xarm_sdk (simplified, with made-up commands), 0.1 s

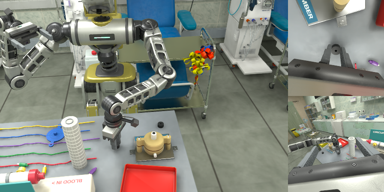R 327 -223 399, 65 75 -13, 75 -66 1, 110. L 524 63 25, 0 0 -100, 91 -41 0, 26. Camera 1296 166 867, -79 2 -61, 3 100 -2
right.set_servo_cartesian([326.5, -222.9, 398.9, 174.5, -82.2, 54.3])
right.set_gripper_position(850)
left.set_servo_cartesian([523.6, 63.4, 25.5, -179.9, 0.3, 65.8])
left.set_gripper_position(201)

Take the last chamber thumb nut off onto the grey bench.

right.set_servo_cartesian([326.3, -222.9, 398.9, 174.4, -82.3, 54.3])
left.set_servo_cartesian([523.5, 63.3, 17.4, -180.3, 0.1, 58.8])
left.set_gripper_position(348)
